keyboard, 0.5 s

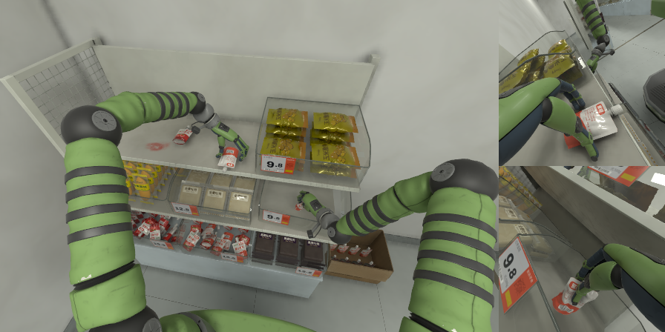R 237 815 571, -4 80 60, -41 -56 72, 7, tips 14 24 146, 23 45 144, 7 46 144. L -84 622 668, 2 100 0, -99 2 16, 82, tips 15 7 143, 23 -90 144, 6 -89 144. Camera 1648, 0 71 70, 100 0 0

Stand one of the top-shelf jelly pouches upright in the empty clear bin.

R> a70 f38 w37 k16 e7 j3 x6
